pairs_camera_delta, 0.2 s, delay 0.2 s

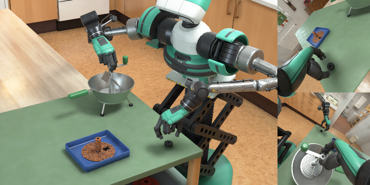R -118 -110 1971, 12 85 51, 50 39 -77, 13, tips 15 30 124, 24 58 125, 6 59 125, -10 43 56, -22 41 51. L 116 160 1772, -3 88 48, 98 -6 16, 48, tips 15 -15 124, 23 -78 126, 6 -79 125, -10 -40 66, -22 -39 60. Base. Camera 1034, 3 -88 -47

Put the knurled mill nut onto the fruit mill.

R: position x=+1 y=+5 z=+3 rotation rx=+0.5 ry=-0.5 rz=-0.1 grip=-13 thumb thumb_x=+2 thumb_y=+19 thumb_z=-6 index index_x=-3 index_y=-14 index_z=-5 middle middle_x=+0 middle_y=-6 middle_z=-2 ring ring_x=+0 ring_y=+0 ring_z=+0 little little_x=+1 little_y=-1 little_z=+1 | L: position x=+0 y=+0 z=+0 rotation rx=-0.1 ry=+0.0 rz=+0.0 ring ring_x=+0 ring_y=+0 ring_z=-1 little little_x=+0 little_y=+0 little_z=+0 | base forward=+0 left=+0 turn_left=+0.0
